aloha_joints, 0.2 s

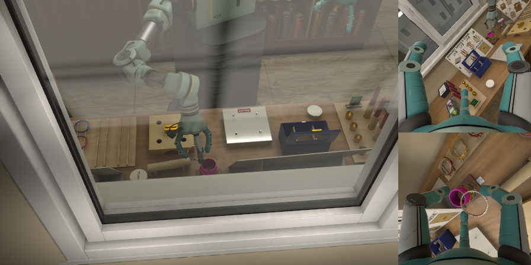R joints 84 49 -68 81 -144 102 4, 655 -382 147, 44 -6 -89, -89 12 -45, 65, tips 0 -40 147, 36 19 146, -36 20 147. L joints 14 70 20 126 131 -54 77, 434 274 350, 60 -79 -7, -79 -59 -15, 142, tips 0 82 147, 71 -41 147, -71 -41 147. Torso joints 254. Base. Camera 1416 -694 1294, -57 24 -78, 41 91 -2
[0.249, 1.214, 0.343, 2.196, 2.283, -0.936, 1.347, 1.00, 0.000, 0.082, 0.147, 0.071, -0.041, 0.147, -0.071, -0.041, 0.147, 1.471, 0.861, -1.187, 1.409, -2.520, 1.788, 0.067, 0.46, 0.000, -0.040, 0.147, 0.036, 0.019, 0.146, -0.036, 0.020, 0.147, 0.254, 0.000, 0.000, 0.000]

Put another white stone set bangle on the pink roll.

[0.248, 1.214, 0.344, 2.197, 2.283, -0.937, 1.347, 1.00, 0.000, 0.082, 0.147, 0.071, -0.041, 0.147, -0.071, -0.041, 0.147, 1.490, 0.738, -1.199, 1.234, -2.528, 1.743, 0.029, 0.35, 0.000, -0.040, 0.147, 0.029, 0.019, 0.145, -0.028, 0.018, 0.145, 0.254, 0.000, 0.000, 0.000]
